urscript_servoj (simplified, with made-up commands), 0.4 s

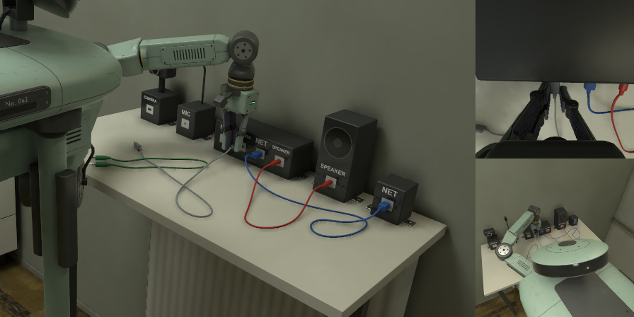R joints -37 112 75 95 69 102 124, 702 -123 56, 3 1 -100, -13 -99 -2, 16. Torso joints 614. Base. Camera -524 -810 592, 81 44 -38, 52 -85 11
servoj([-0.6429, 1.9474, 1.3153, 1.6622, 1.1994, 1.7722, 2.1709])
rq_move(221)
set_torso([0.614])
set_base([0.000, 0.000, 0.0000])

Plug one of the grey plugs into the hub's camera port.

servoj([-0.6859, 1.9489, 1.2843, 1.7337, 1.2183, 1.7389, 2.1491])
rq_move(236)
set_base([0.001, 0.000, -0.0002])
